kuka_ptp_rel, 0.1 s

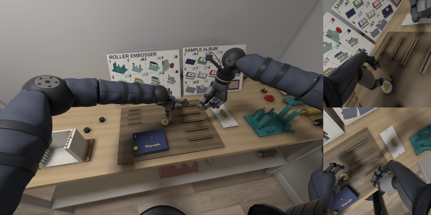R joints 88 61 -85 98 98 -90 109, 501 -264 162, -23 68 -70, 22 -66 -72, 2, tips 15 38 125, 23 55 125, 6 55 125, -10 41 65, -22 39 59. L joints 94 -1 -115 76 66 -44 63, 579 -136 65, -1 0 -100, -86 52 1, 34, tips 15 -22 124, 24 -71 126, 6 -71 125, -10 -40 66, -21 -40 59. Torso joints 661. Base. Head -10 46. Camera 130 -15 574, 69 -12 -72, -17 -98 0

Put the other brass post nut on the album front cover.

R: PTP_REL {A1 -0.02, A2 0.04, A3 0.00, A4 -0.02, A5 0.01, A6 0.01, A7 -0.07}
R: GRIP(2.0)
L: PTP_REL {A1 -0.06, A2 -0.15, A3 0.03, A4 -0.23, A5 0.08, A6 -0.02, A7 -0.12}
